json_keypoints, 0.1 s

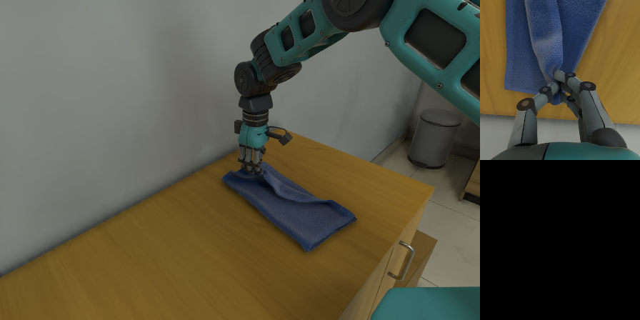R 515 336 86, -3 4 -100, -86 51 5, 4, tips 0 -11 123, 19 0 123, 0 8 125, -19 2 124. Camera -92 342 509, 83 4 -55, 2 -100 -4
{"arm": {"points": [518.8, 331.0, 205.9, 524.8, 329.6, 85.5, 504.5, 341.5, 86.7], "thumb": [0.0, -10.7, 122.8], "index": [19.3, 0.0, 123.3], "middle": [0.0, 7.6, 124.5], "ring": [-19.3, 2.0, 124.0]}}

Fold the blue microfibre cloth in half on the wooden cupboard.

{"arm": {"points": [542.7, 330.7, 204.7, 543.6, 331.1, 84.3, 528.1, 343.6, 85.9], "thumb": [0.0, 4.3, 115.8], "index": [19.3, -3.0, 120.3], "middle": [0.0, -4.4, 120.5], "ring": [-19.3, -2.0, 120.0]}}
